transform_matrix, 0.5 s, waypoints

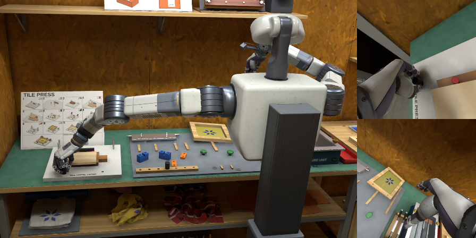R 610 -129 405, 0 0 -100, 100 0 0, 96, tips 15 -12 123, 21 106 124, 4 106 125, -13 107 122, -28 104 102. L 413 773 39, 0 4 -100, 27 -96 -4, 12, tips 14 -33 124, 24 -60 125, 5 -59 125, -10 -43 56, -22 -42 51. Base. Camera -1133 538 869, 92 -16 -36, -16 -99 4
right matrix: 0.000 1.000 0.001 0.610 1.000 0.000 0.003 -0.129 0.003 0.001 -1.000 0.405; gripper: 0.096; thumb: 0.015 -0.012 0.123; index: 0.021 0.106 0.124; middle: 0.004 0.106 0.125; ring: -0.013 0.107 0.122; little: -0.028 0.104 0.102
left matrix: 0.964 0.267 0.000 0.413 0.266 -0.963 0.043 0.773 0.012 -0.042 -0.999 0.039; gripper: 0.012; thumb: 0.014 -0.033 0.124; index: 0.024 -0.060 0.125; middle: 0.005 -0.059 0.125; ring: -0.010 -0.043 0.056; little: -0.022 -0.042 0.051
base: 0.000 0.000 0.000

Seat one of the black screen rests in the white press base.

right matrix: 0.000 1.000 0.000 0.612 1.000 0.000 0.000 -0.125 0.000 0.000 -1.000 0.405
left matrix: 0.965 0.264 -0.005 0.414 0.264 -0.964 0.038 0.773 0.005 -0.038 -0.999 0.042; gripper: 0.016; thumb: 0.014 -0.029 0.124; index: 0.025 -0.063 0.125; middle: 0.004 -0.062 0.125; ring: -0.011 -0.043 0.056; little: -0.021 -0.041 0.051
